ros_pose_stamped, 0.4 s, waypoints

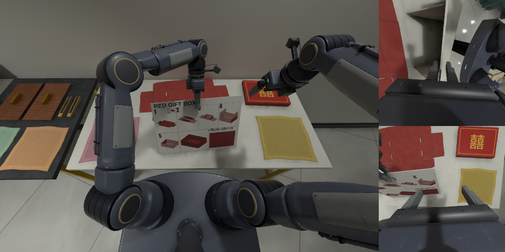R 414 -281 374, 37 4 -93, 10 -99 0, 100. L 459 -37 245, -49 -5 -87, -87 -10 49, 20. Base. Head 0 60. Camera 40 -1 775, 50 0 -87, 0 -100 0
right_pose: {position: {x: 0.4137, y: -0.2815, z: 0.3744}, orientation: {x: -0.981, y: -0.050, z: -0.189, w: 0.011}}
right_gripper: {position: 0.1000}
left_pose: {position: {x: 0.4595, y: -0.0371, z: 0.2447}, orientation: {x: 0.721, y: -0.645, z: -0.170, w: 0.187}}
left_gripper: {position: 0.0202}
base: {forward: 0.0000, left: 0.0000, turn_left: 0.000}
head: {pan: 0.000, tilt: 1.045}

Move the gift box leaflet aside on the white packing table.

right_pose: {position: {x: 0.4141, y: -0.2818, z: 0.3740}, orientation: {x: -0.982, y: -0.049, z: -0.184, w: 0.011}}
left_pose: {position: {x: 0.4595, y: -0.0371, z: 0.2447}, orientation: {x: 0.720, y: -0.645, z: -0.171, w: 0.189}}
left_gripper: {position: 0.0092}
base: {forward: -0.0003, left: -0.0001, turn_left: 0.000}
head: {pan: 0.000, tilt: 1.044}
